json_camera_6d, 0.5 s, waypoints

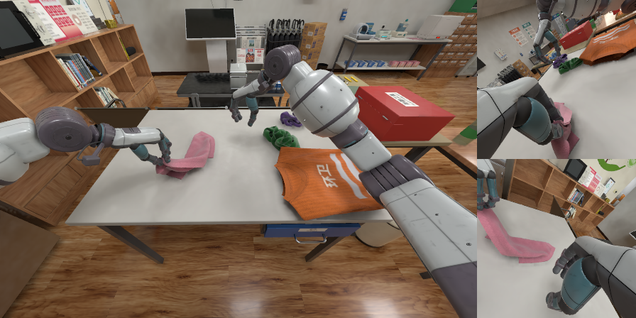R 23 -162 658, 0 70 72, -80 -43 42, 42, tips 22 27 153, 30 89 154, 6 89 154. L -268 0 566, 13 59 80, -69 63 -35, 1, tips 19 -44 154, 29 -65 156, 6 -66 153. Base. Head 0 46. Camera 1356, 0 -70 -72
{"right": {"position": [0.023, -0.162, 0.658], "rotation": [-0.597, 0.576, -0.559, -0.802, -0.427, 0.417], "gripper": 0.042, "thumb": [0.022, 0.027, 0.153], "index": [0.030, 0.089, 0.154], "middle": [0.006, 0.089, 0.154]}, "left": {"position": [-0.268, 0.000, 0.566], "rotation": [0.709, 0.506, -0.491, -0.693, 0.632, -0.348], "gripper": 0.001, "thumb": [0.019, -0.044, 0.154], "index": [0.029, -0.065, 0.156], "middle": [0.006, -0.066, 0.153]}, "base": [0.000, 0.000, 0.000], "head": [-0.001, 0.800]}

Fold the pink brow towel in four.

{"right": {"position": [-0.027, -0.143, 0.670], "rotation": [-0.803, 0.431, -0.412, -0.596, -0.578, 0.558], "gripper": 0.042, "thumb": [0.022, 0.027, 0.153], "index": [0.029, 0.089, 0.154], "middle": [0.006, 0.090, 0.154]}, "left": {"position": [-0.314, -0.013, 0.584], "rotation": [0.623, 0.563, -0.543, -0.774, 0.544, -0.324], "gripper": 0.000, "thumb": [0.024, -0.075, 0.141], "index": [0.029, -0.042, 0.146], "middle": [0.007, -0.060, 0.150]}, "base": [0.000, 0.000, 0.000], "head": [-0.002, 0.800]}
